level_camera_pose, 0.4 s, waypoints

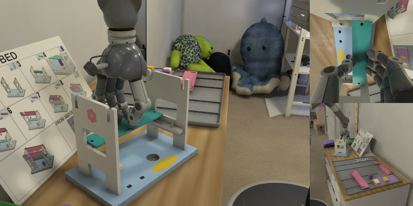R -70 304 643, 0 100 0, -75 0 66, 25, tips 0 -26 176, 30 23 178, 0 23 178, -30 23 178. Base. Camera 429, 0 39 92, 100 -1 0
R483576411500600500425500566025t500500500i500500500m500500500r500500500 B500500500

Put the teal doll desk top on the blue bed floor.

R483577410501600500425500566010t500525489i500486495m500486495r500486495
